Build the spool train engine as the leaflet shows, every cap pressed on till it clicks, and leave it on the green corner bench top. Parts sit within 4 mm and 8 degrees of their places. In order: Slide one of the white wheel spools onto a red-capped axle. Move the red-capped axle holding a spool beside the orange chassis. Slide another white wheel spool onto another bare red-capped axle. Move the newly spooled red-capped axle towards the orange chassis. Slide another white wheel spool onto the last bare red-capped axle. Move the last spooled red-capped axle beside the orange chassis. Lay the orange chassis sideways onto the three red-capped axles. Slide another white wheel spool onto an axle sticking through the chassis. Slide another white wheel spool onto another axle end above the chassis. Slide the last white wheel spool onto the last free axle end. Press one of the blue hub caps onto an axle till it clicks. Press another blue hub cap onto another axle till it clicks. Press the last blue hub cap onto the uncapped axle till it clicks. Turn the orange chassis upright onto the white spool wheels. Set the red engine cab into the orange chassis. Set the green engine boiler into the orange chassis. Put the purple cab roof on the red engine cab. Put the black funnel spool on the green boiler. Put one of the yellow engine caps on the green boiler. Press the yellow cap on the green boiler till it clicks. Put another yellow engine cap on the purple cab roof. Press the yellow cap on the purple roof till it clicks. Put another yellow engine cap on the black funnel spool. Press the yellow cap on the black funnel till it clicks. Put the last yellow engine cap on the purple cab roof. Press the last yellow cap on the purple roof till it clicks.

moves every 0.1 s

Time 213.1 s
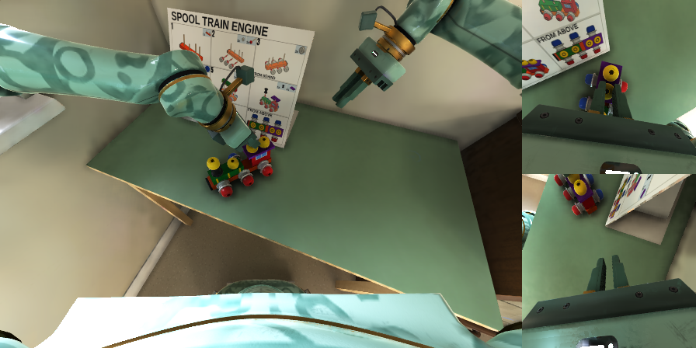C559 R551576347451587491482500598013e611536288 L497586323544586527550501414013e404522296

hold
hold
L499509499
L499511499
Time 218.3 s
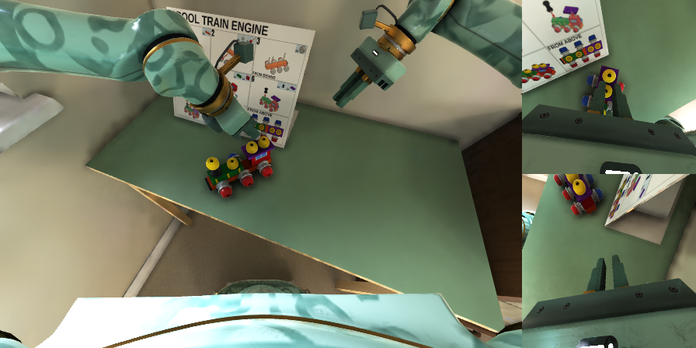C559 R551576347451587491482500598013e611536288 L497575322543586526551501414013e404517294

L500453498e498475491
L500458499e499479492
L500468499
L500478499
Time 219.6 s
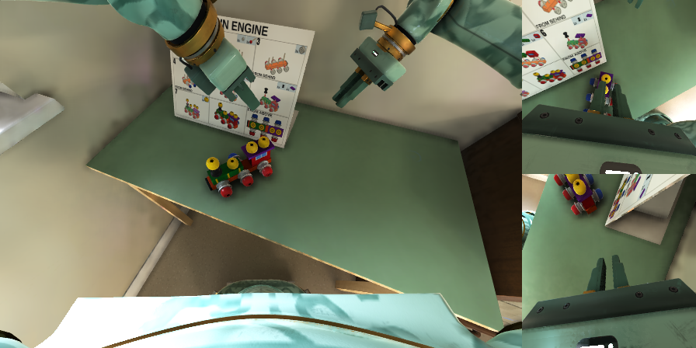C559 R551576347451587491482500598013e611536288 L497557322543587526551501414013e403506290

R500500499500501500540 L500500499500500500540
R500499500500500500540 L500500500500500500540
R500499500500500500539 L500500500500500500539
hold
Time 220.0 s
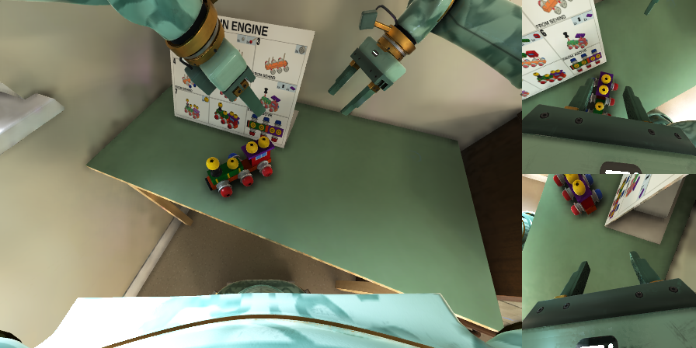C559 R551576347451587491482500598087e611536288 L497557323543587526551501414053e403506290

R500500499
hold
hold
hold
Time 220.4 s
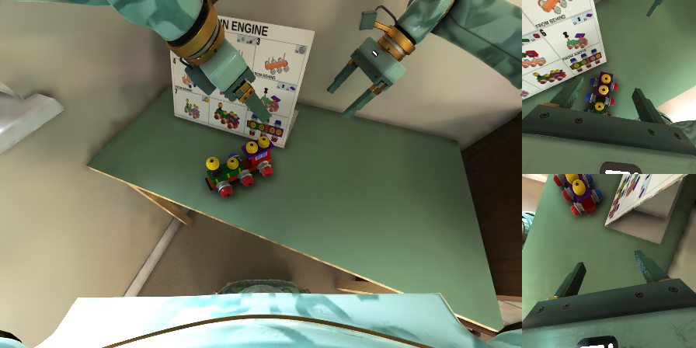C559 R551576347451587491482500598088e611536288 L497557323543587526551501414088e403506290

hold
hold
hold
hold
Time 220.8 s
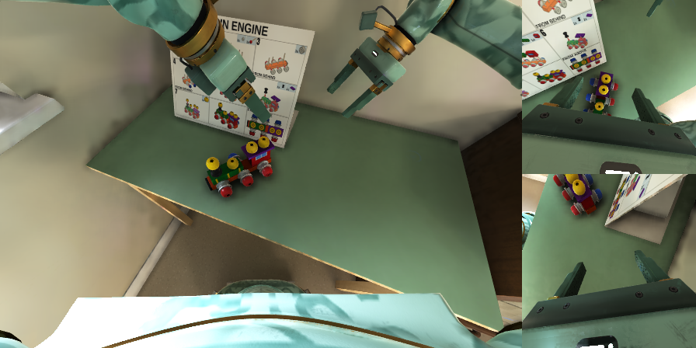C559 R551576347451587491482500598088e611536288 L497557323543587526551501414088e403506290

hold
hold
hold
hold
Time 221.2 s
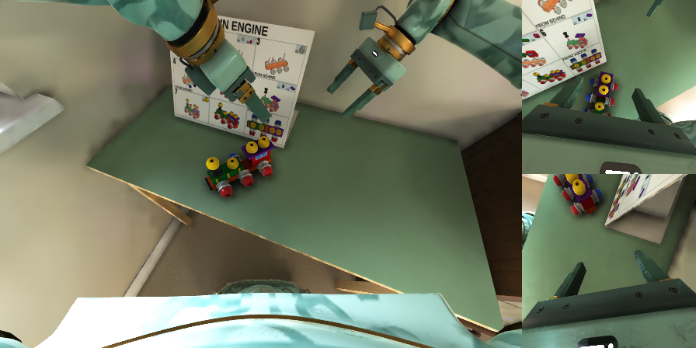C559 R551576347451587491482500598088e611536288 L497557323543587526551501414088e403506290

done
